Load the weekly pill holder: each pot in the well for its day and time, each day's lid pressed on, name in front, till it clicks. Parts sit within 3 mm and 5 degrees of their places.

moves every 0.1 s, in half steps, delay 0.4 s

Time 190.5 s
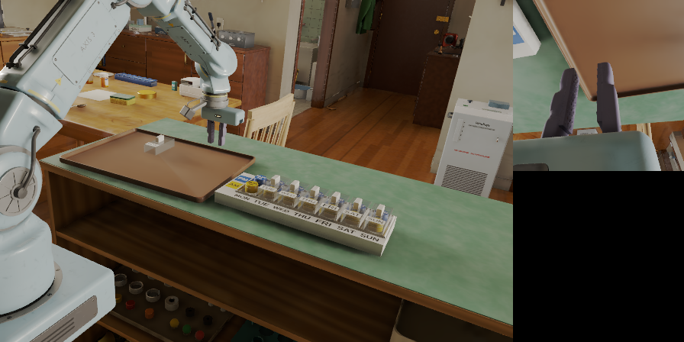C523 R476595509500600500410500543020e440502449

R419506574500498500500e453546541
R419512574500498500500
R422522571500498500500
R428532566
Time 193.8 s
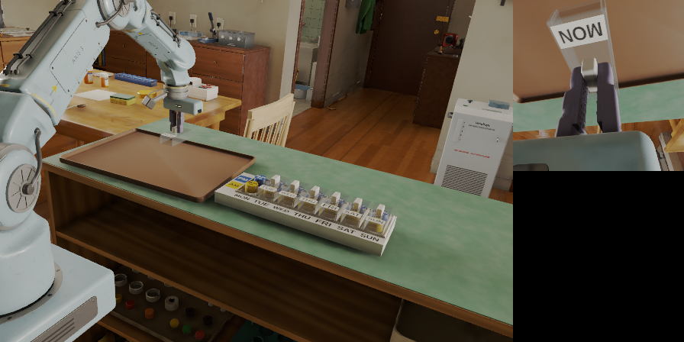C523 R451597530500600500409500542011e426513461

R579500426
R577500427499502498500
R577500424
R577500424500502500500
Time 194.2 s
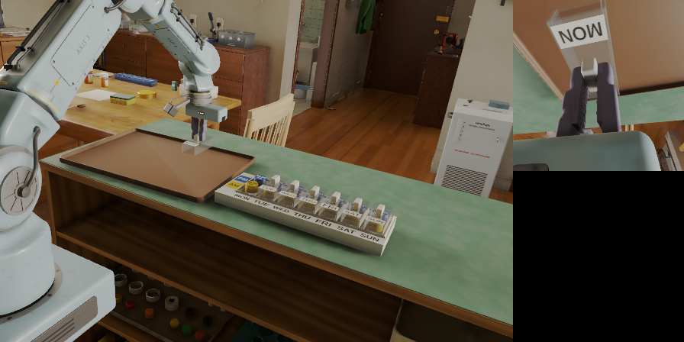C523 R469596514500600501410500543011e435504453

R577500424e537490470
R579500426500502500500e537492470
R573498431499502498500
R555498447
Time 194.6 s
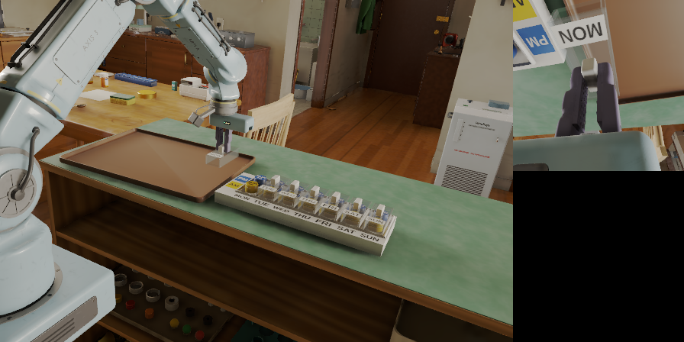C523 R486596498500600500410500544011e444500445

R533500465500502500500
R515500484
R506500495
hold
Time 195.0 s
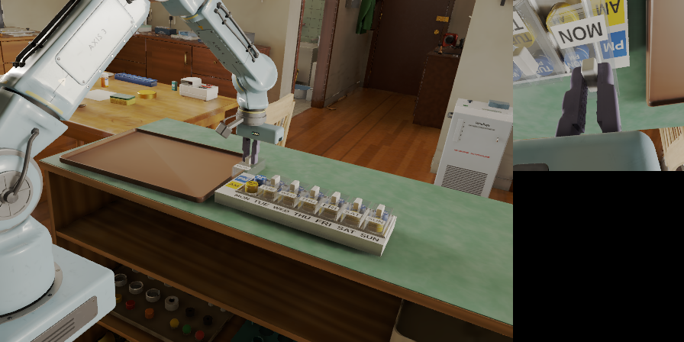C523 R503596482500600500411500545011e453498438

hold
R500520500
R498540501
R500538503
